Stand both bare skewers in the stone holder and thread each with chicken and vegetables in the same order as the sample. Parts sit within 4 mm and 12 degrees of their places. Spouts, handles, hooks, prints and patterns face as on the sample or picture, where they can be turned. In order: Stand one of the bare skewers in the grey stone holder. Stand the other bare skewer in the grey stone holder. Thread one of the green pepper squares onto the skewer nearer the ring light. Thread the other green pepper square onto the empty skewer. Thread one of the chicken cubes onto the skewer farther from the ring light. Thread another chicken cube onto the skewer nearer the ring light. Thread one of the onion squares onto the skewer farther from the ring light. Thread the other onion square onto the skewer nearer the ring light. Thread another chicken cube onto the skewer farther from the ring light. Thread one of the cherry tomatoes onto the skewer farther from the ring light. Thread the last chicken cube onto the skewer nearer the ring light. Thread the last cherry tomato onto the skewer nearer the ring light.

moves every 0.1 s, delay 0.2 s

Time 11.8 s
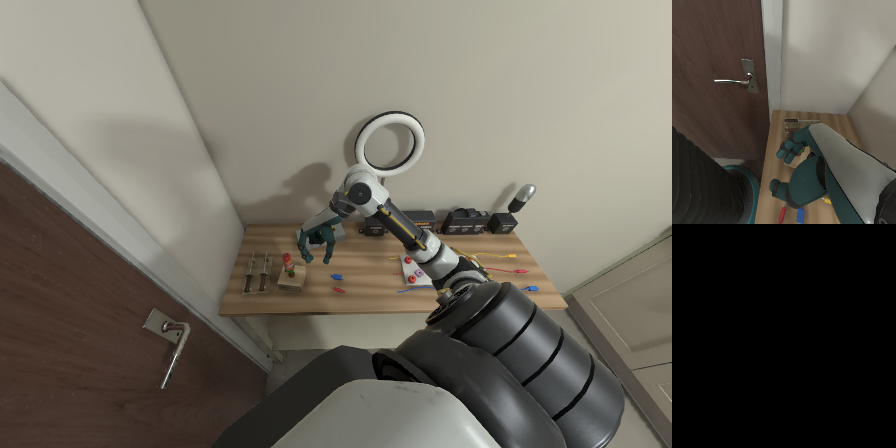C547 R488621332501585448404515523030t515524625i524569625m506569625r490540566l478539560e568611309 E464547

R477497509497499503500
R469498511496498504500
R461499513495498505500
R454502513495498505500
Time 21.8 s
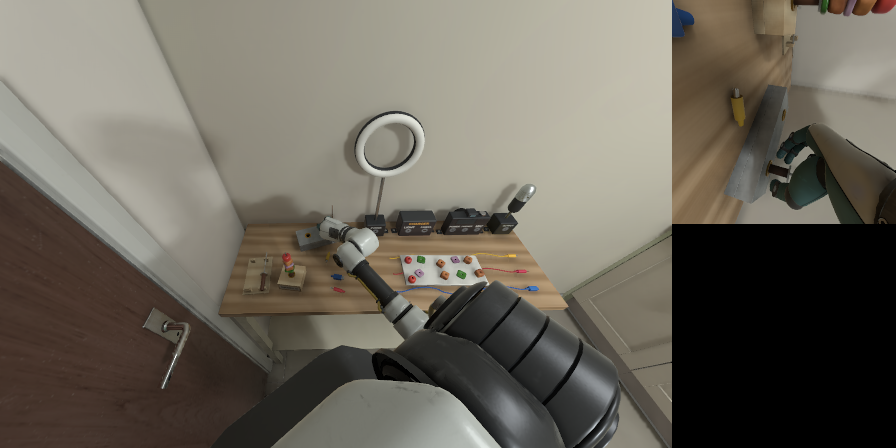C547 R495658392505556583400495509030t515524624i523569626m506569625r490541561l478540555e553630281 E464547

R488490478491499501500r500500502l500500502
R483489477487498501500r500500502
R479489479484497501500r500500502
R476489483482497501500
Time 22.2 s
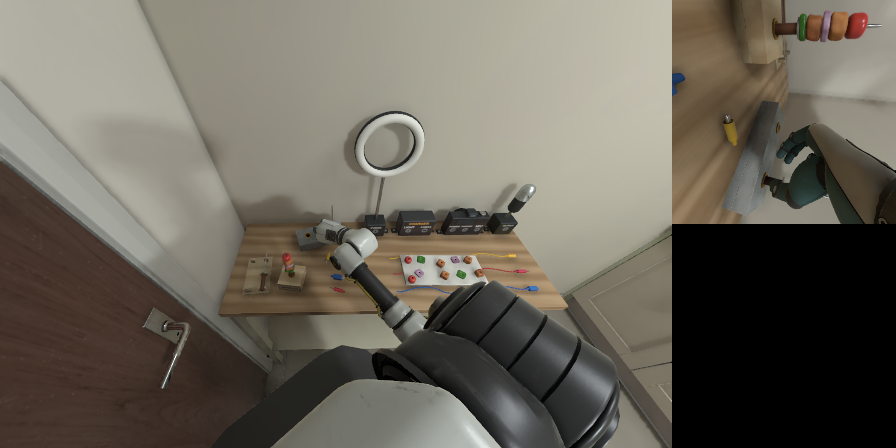C547 R492656384503563578400495508030t515524624i523569626m506569625r490541564l479539559e553631278 E464547

R474493485480497500500r500499501
R472496487479497500500
R471499489479497500500r500500501
R471500490479497501500
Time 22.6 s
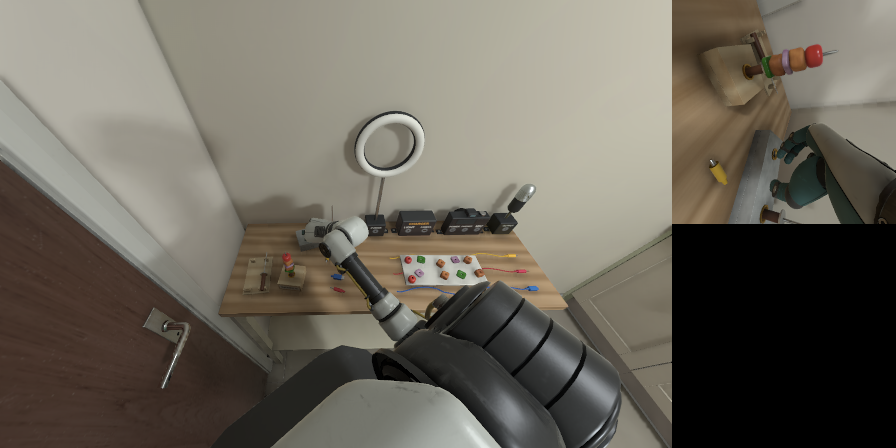C547 R482653376500581559400496505030t515524624i523569626m506569625r490540565l479539559e546631281 E464547

R471500489480497500500
R470498487480497500500
R470497486479497500500
R470497486479497499500
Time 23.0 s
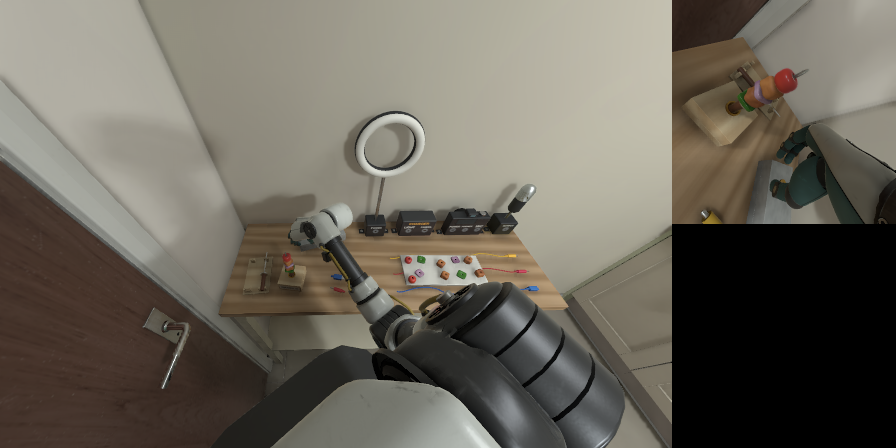C547 R471654371498594534400497502030t515524624i523569626m506569625r490540566l479539559e533630289 E464547

R469497486479497499500
R469496485480497499500
R469496484480497499500
R470498483480497499500
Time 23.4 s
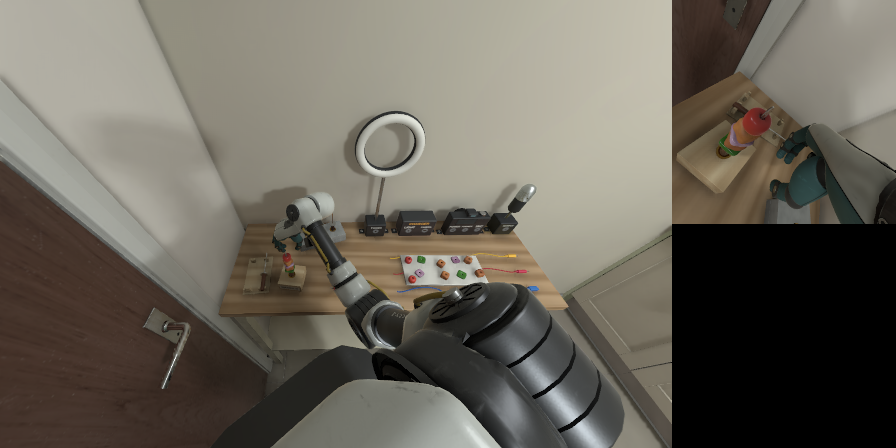C547 R460654365498600509400498498030t515524624i523569626m506569625r490540566l479539559e520626296 E464547

R471499481480497499500
R473500478480497498500
R476501477481497498500
R480502477483498499500
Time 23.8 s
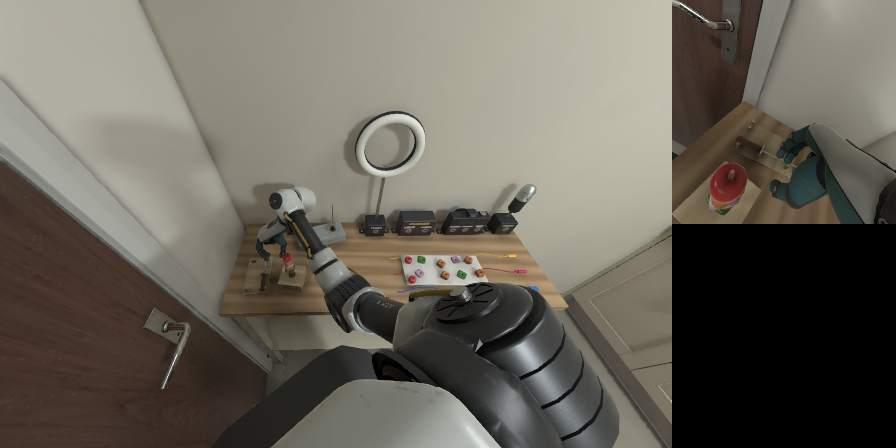C547 R448654357500598480400499494030t515524624i523569626m506569625r490540566l479539559e508619302 E464547

R486502479486499499500
R490502482489499499500
R493501487493499499500
R496500492496499500500
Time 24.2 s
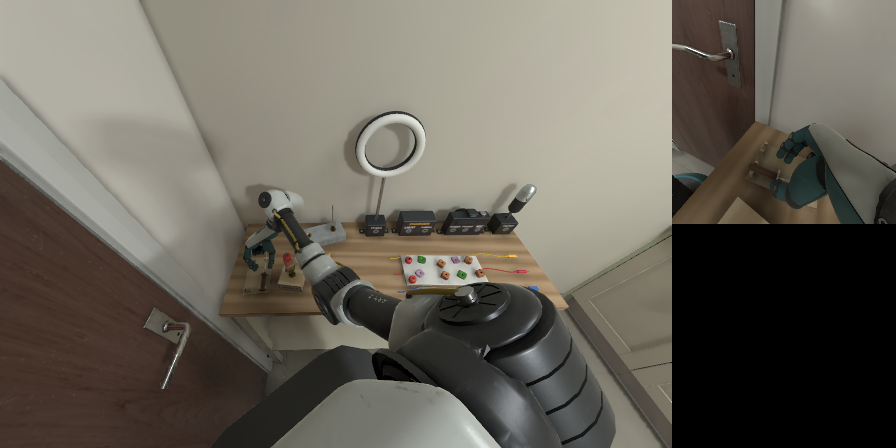C547 R440655347504589455400500491030t515524624i523569626m506569625r490540566l479539559e502615305 E464547

hold
hold
hold
hold
hold
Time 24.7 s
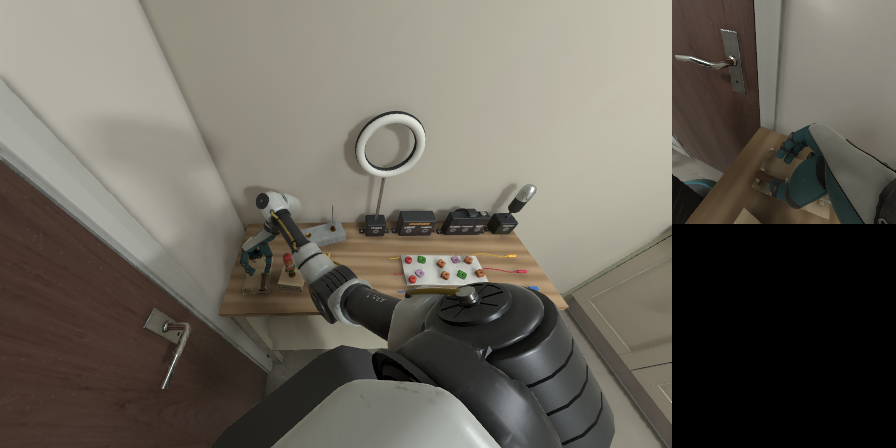C547 R438655344505587450401500490030t515524624i523569626m506569625r490540566l479539559e500614305 E464547

R501499498
hold
hold
R500498499
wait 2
R500501499
R500505499
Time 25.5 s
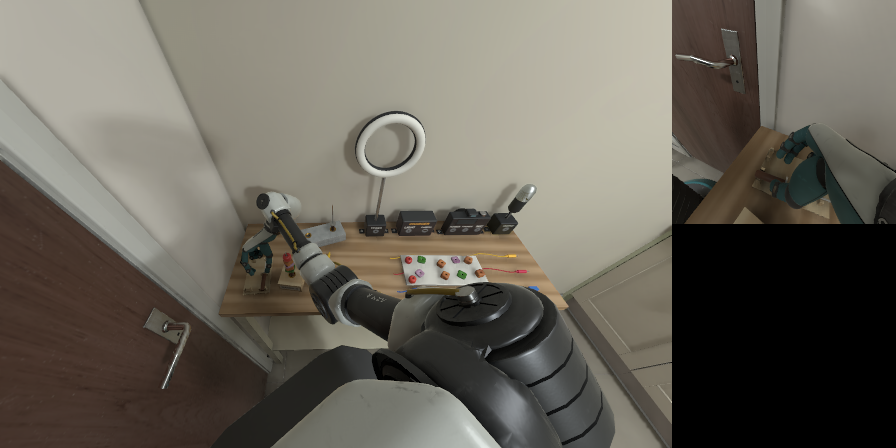C547 R439655344505587450401500490030t515524624i523569626m506569625r490540566l479539559e500614305 E464547

R501511499
R501516499500499499500t500506500i500495500m500495500
R501518499
R499517499t500505500i500494500m500495500
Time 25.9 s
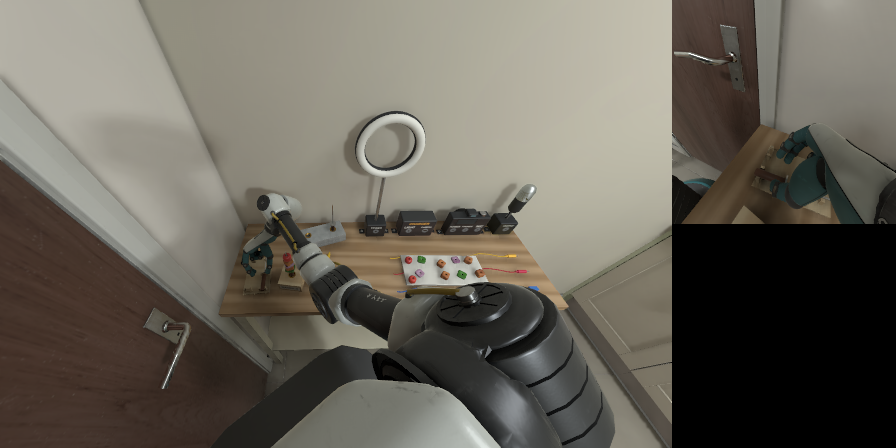C547 R439657344505587450401500490030t515524624i523569626m506569625r490540566l479539559e500614305 E464547

R499513499t500505500i500494500m500495500
R500508499t500504500i500494500m500495500
R500503499t500505500i500494500m500495500
Rt500505500i500494500m500495500
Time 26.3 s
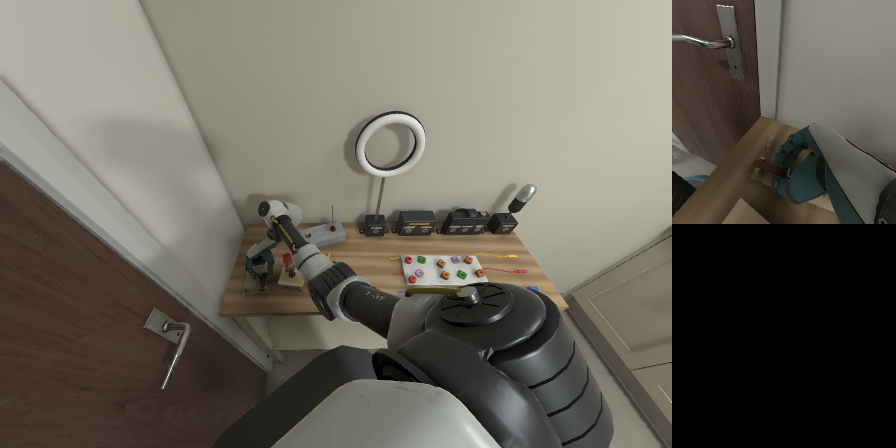C547 R439665344506586450401501489017t515530625i523562626m506563625r490540566l479539559e499612306 E464547

R500499498t500501500i500499500m500495500
Rt500500499i500500499m500494499
Rt500504499i500496499m500498499
Rt501511497i499493498m500498498r500500499l500500499
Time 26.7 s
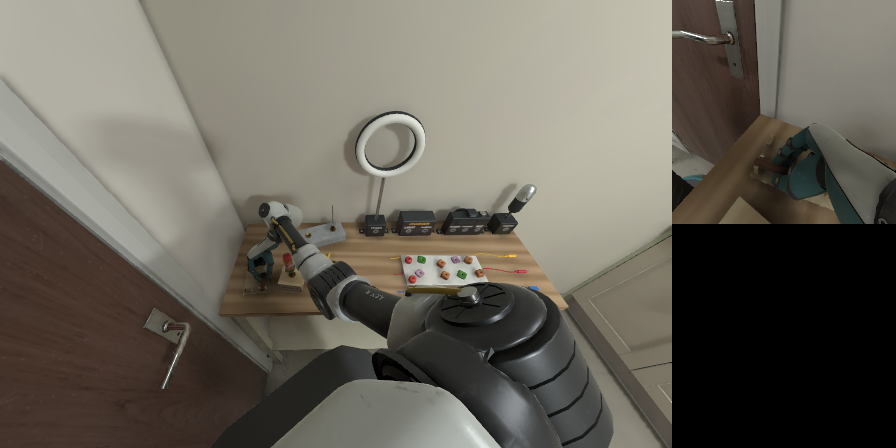C547 R439666344506587450401500489010t515533625i524558626m506558626r490540566l479539559e499612306 E464547

Rt501516496i499491498m500496498r500500497l500500497
R500497499t502518495i498491497m500493497l501500497
R500495499r500500497
R500491500501500500500i497490496m499493496r500500497l501501498
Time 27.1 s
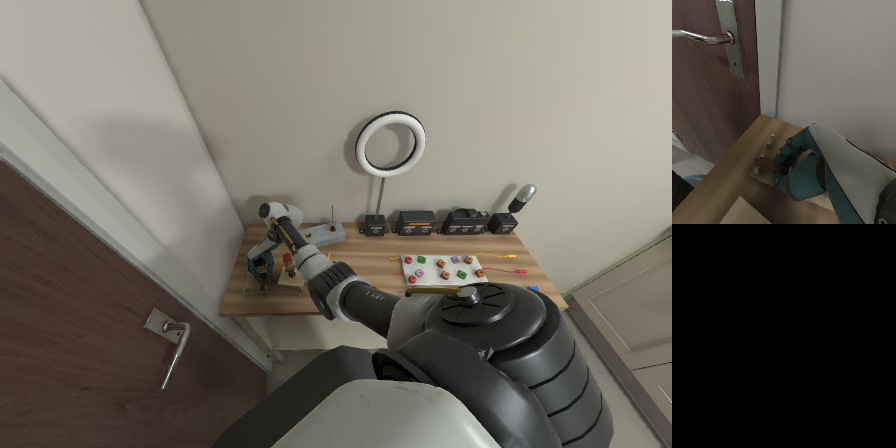C547 R439667344506587450401500489008t515534625i524557626m506557626r490540565l478539558e499612306 E464547

R501487501502500501500l500500498
R502484503505500501500t501512496i498492497m499495497r500500497l500500498
R504481506507500501500t502512496m500495498r500500497l500500498
R506479509510500502500l500501498
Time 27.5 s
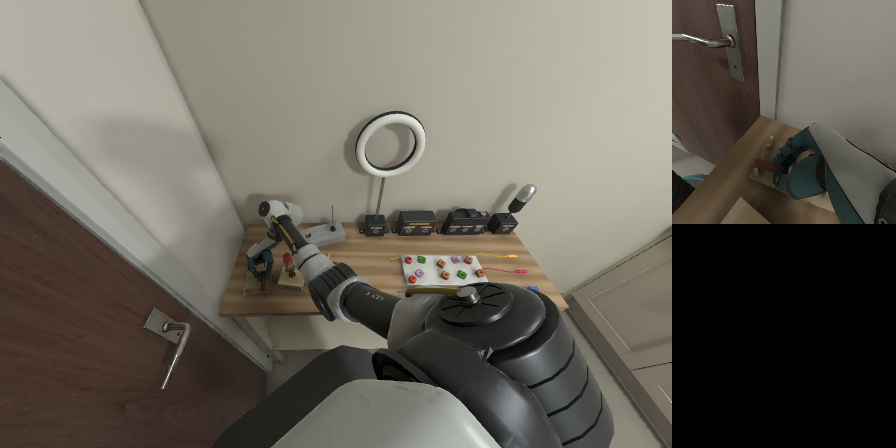C547 R439664345505587451401500489007t514535625i524557626m506557625r490540561l479540555e500613306 E464547

R508478512512500503500i499493498r500501497l500501498
R511479515515500503500
R514481517518500503500
R516484518520500503500r499501499l500501499
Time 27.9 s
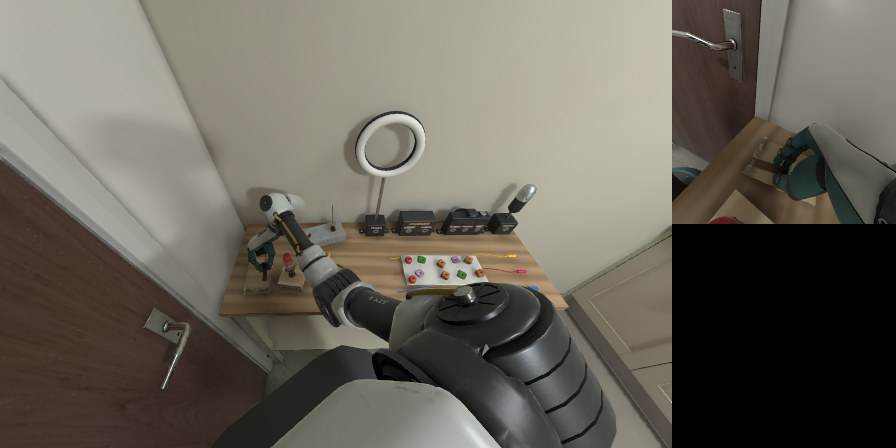C547 R441657349503593463401499489008t514534625i524557626m507557625r491540558l479541553e503616304 E464547

R518486518520499503500
R518488518520499503500
R518490517520500504500r500502499
R519491516520500503500
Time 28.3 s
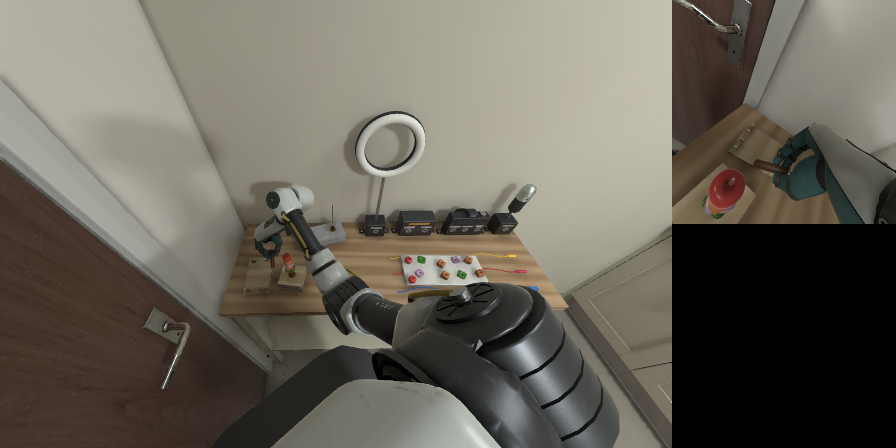C547 R446651357499599485401497489008t514534625i524557626m507557625r490542557l478541551e508620301 E464547

R518492515520500503500
R517493515521499503500
R517494515521499503500
R517494515521500503500
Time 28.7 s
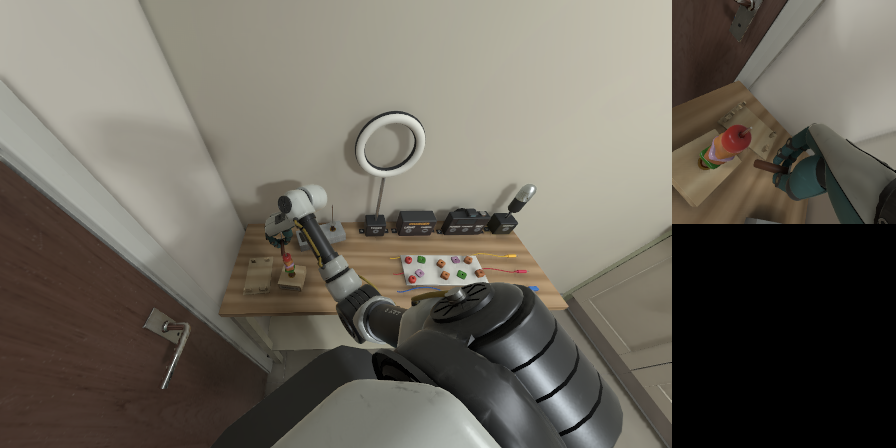C547 R455647367493598517401495487008t514534625i524557626m507557625r490543556l478542551e516624298 E464547

R517494514521500502500
R516496513521500502500
R515498513521500502500
R515501512520500502500t503513496i498492497
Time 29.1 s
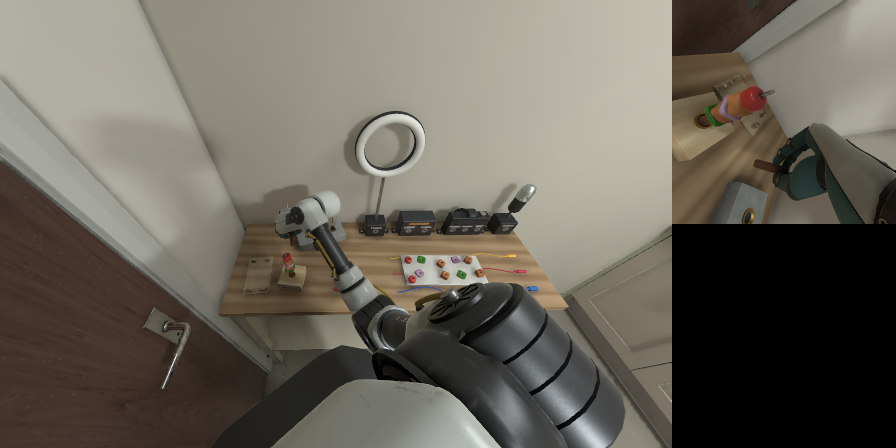C547 R462645374489589544401495485008t514534625i524557626m507557625r490543556l478542551e524628293 E464547

R514503512520499502500
R513504511518499502500
R511505509516500502500
R509506507513500501500
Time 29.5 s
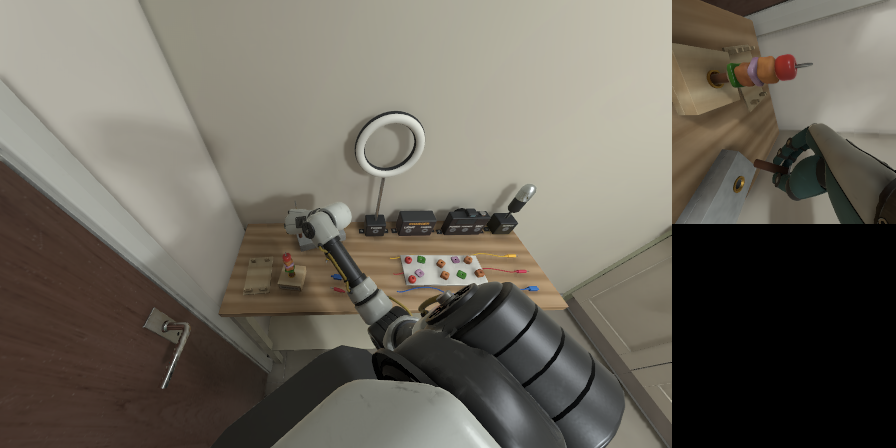C547 R468645381486573568401497484008t515534625i524557626m507557625r490543556l478542551e533630288 E464547

R506506506511500501500
R504505504508500501500
R503504502505500500500
R501501501
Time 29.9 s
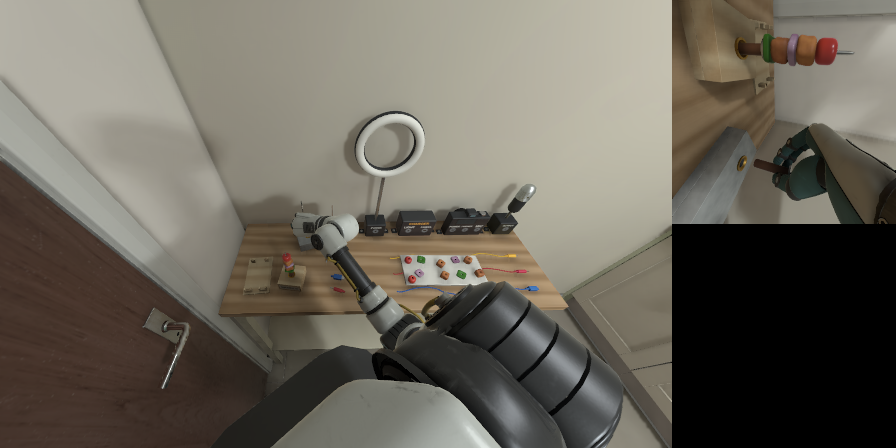C547 R471647385485558580402498483008t515534625i524557626m507557625r490543556l478542551e539631284 E464547

R500500500
hold
hold
R499499499
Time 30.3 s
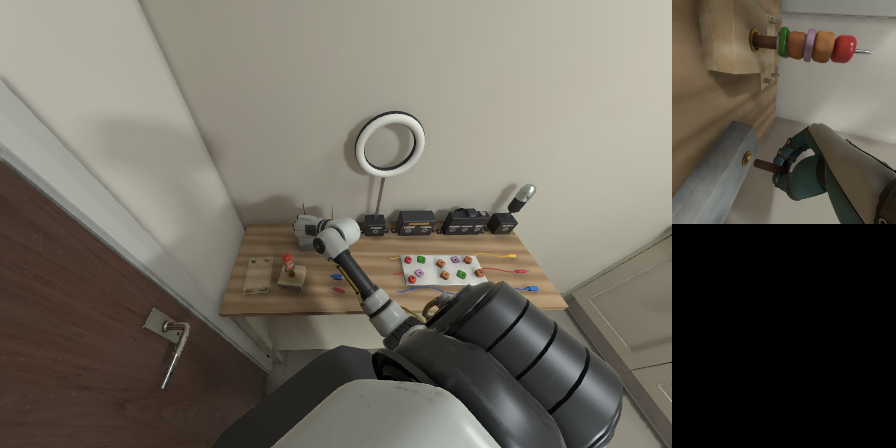C547 R472649386485554583402498483008t515534625i524557626m507557625r490543556l478542551e540631283 E464547

R499501499500500501500
R499503498
R500505498500500502500
R500507499
R500508499
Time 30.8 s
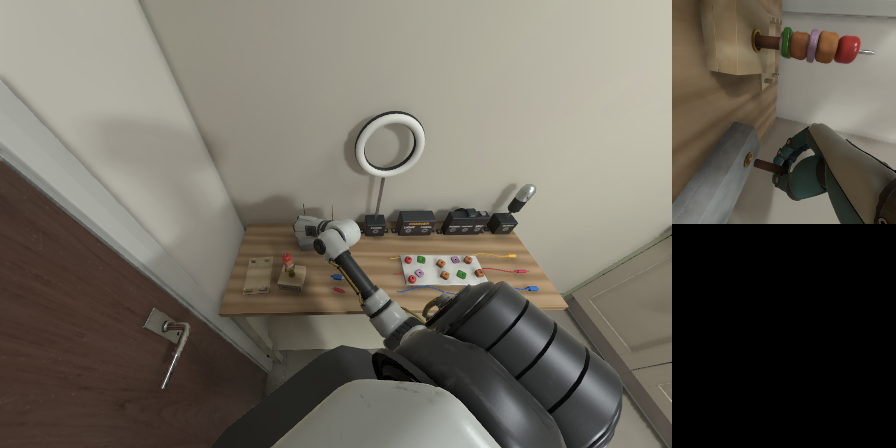C547 R472650386484554583402497483008t515534625i524557626m507557625r490543556l478542551e540631283 E464547

R499509499
R499510499
R499512499
R500516499t506515495
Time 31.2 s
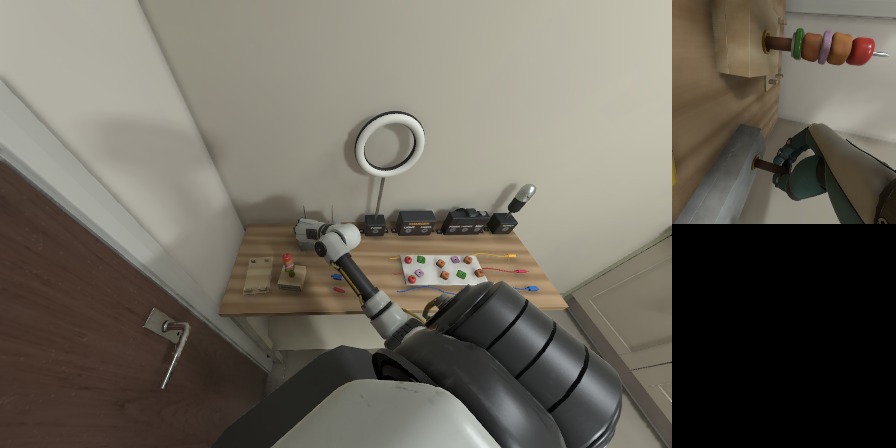C547 R472653386483553583402496483007t514534625i524556626m507557625r490543556l478542551e541632282 E464547

R500514500t506516495i498491497m499494497
R500510500t506516495i498490496m499496498
R499502500t505513496i498490496m500498499
Rt504511497m500499500
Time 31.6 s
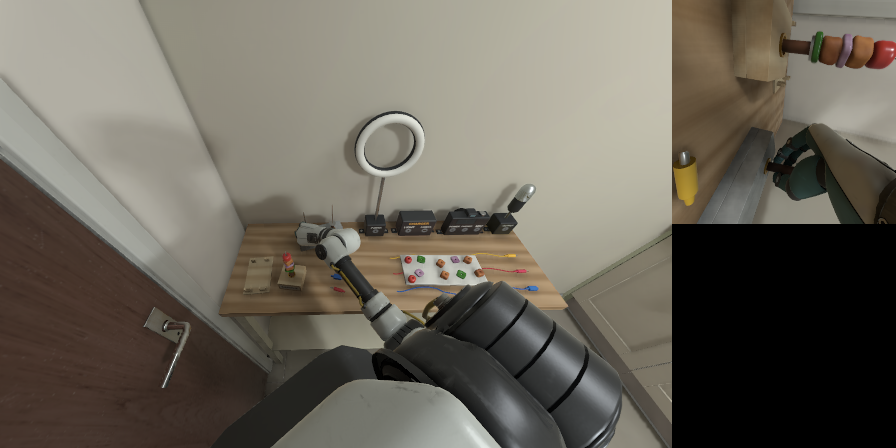C547 R473658386483554583402496483005t515536624i524557626m506554624r490543556l478542551e541632282 E464547

Ri498490497
hold
hold
Rt502506498i499495498m500499499
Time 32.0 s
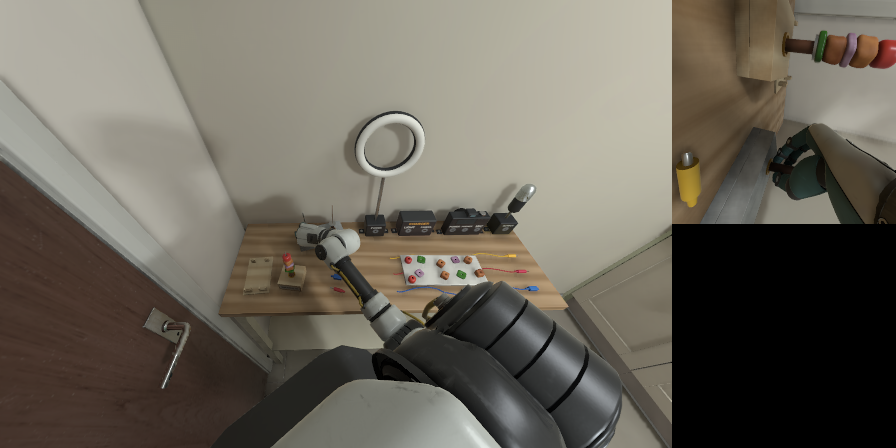C547 R472659386483554582402496483006t515535625i525557626m506555625r490543556l478542551e540632282 E464547

R500499498t499500500i500500499m500500499
Rt500498500i500502500m500502500
R500498497t500496500i500504500m500504500
Rt501490499i500510499m500512500r500499502l500499501
R499498497t501486500i499515499m500518500r500496504l500500503
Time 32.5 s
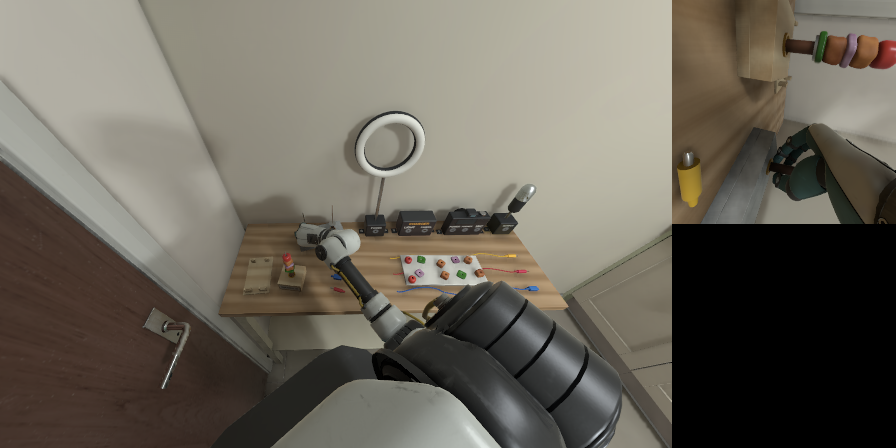C547 R473659386483554582402496483009t514534625i525559626m506556625r490543556l478542551e541632281 E464547

R500498496t500491500i499511499m500513500r500499505l500499503
R501497493i499505500m500505500r500499503l501498506
R504495488499501500500r500501504
R508493484497501501500i500499500l500500503
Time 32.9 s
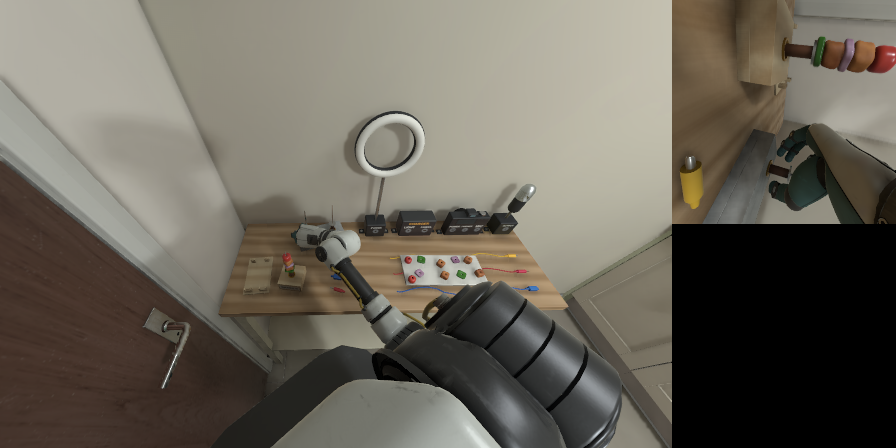C547 R473659384483554582402496483037t515522624i524573625m506573625r490541560l478541554e541632281 E464547

R513490482494502501500r500500503l500500502
R519487483491503501500
R524482485488505502500r500500502
R528480489485506502500r500499502
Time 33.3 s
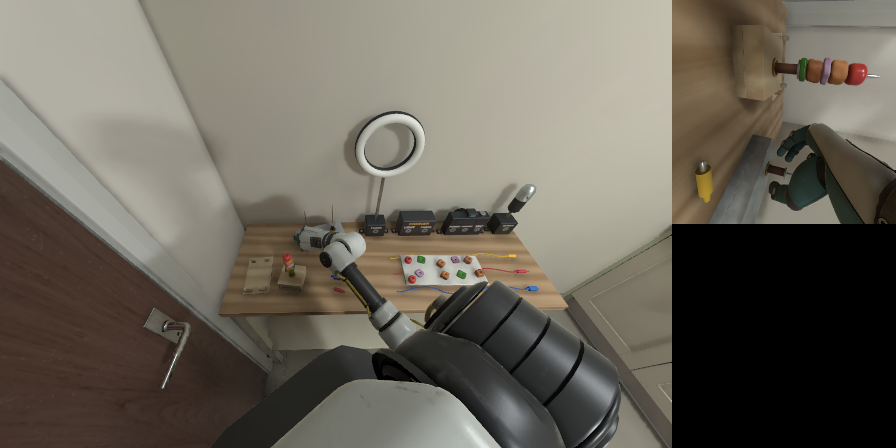C547 R477656378485559579401494485036t515521624i524572625m506572625r490541564l478540559e545632277 E464547

R529478493484506502500
R528479497484507502500
R523481498486506501500
R518485499488505501500
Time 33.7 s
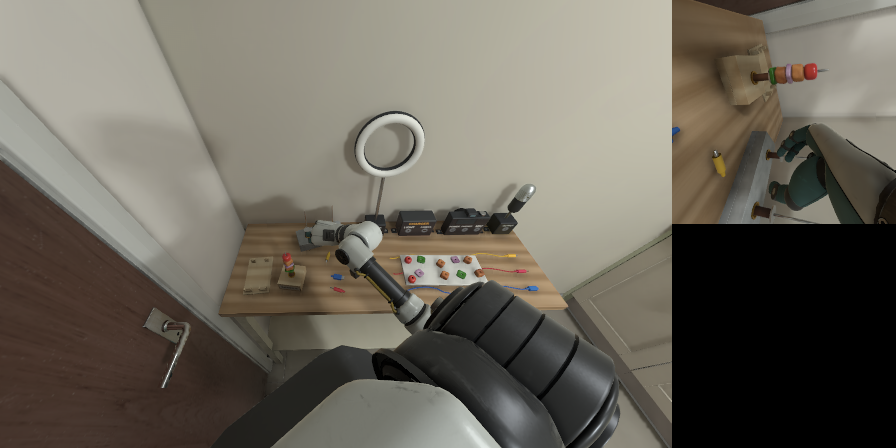C547 R489649374488573567401489495036t515521624i524572625m506572625r490540566l478539559e560628280 E464547

R511489499492504500500
R507493499495503500500
hold
hold
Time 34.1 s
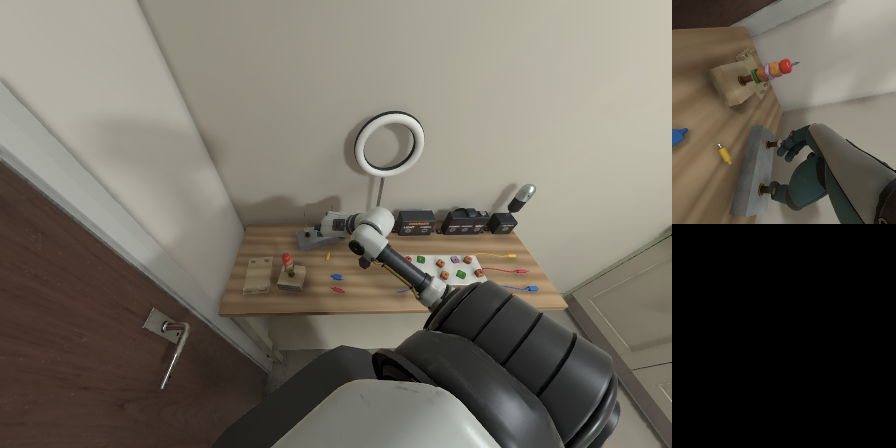C547 R495644373492582556401488503036t515521624i524572625m506572625r490540566l478539559e573619287 E464547

hold
R499498500
hold
Rt500499500i500502501
Rt500492501i498510502m500492496
Rt500480501i496521501m499479480
Rt500473500i495527499m500473461
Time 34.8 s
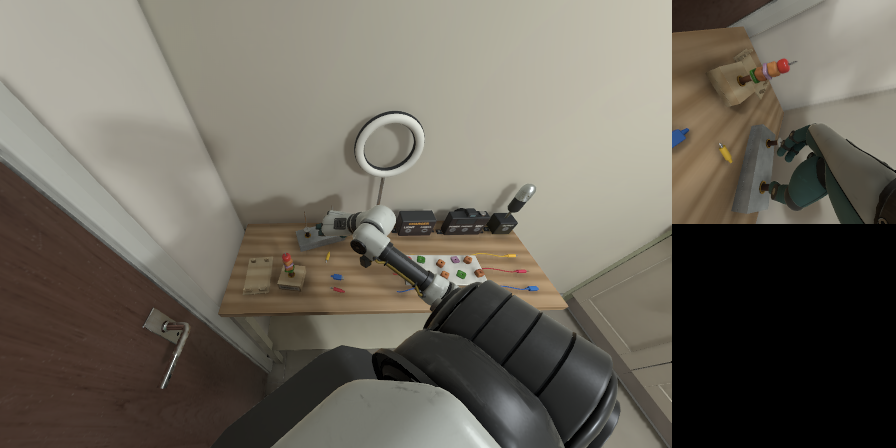C547 R496644373492583555401488504037t515521624i524574626m506572625r490540566l478539559e575618288 E464547

Rt500475498i494522497m501482457
Ri495512497m501494473
Rm500498491
Rm500500497
